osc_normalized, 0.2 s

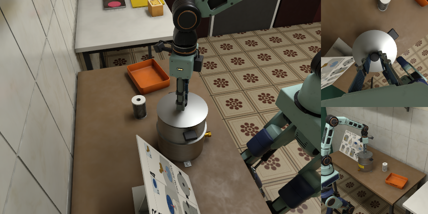R 482 -103 225, 0 0 -100, -56 -83 0, 30. Camera 701 436 761, -19 -69 -70, -96 29 -3

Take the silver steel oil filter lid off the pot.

[-0.033, 0.106, 0.139, 0.000, 0.000, 0.000, 0.70]
